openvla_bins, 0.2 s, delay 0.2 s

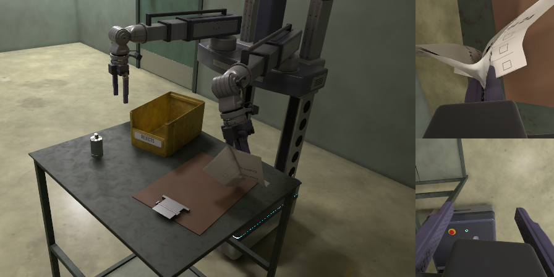R -347 -168 1464, -9 88 47, -59 -43 68, 80. L 112 87 1018, 27 95 17, -71 7 71, 3. Camera 623, 9 -88 -47

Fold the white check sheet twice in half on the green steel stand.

128 128 128 128 128 128 255 152 135 106 120 133 122 0
